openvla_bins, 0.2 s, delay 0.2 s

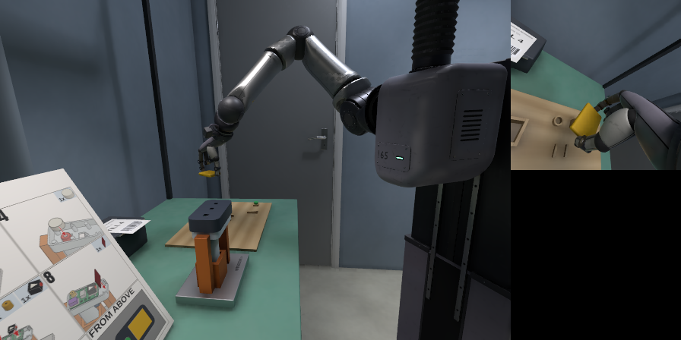R -139 4 745, 4 98 21, -76 -10 64, 34, tips 12 7 105, 12 70 105, 5 38 53, -8 36 47. Base. Camera 329, -4 -98 -21

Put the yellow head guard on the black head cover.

134 130 100 130 155 134 61 128 128 128 128 128 128 128 128 128 128 128 128 128 128 128
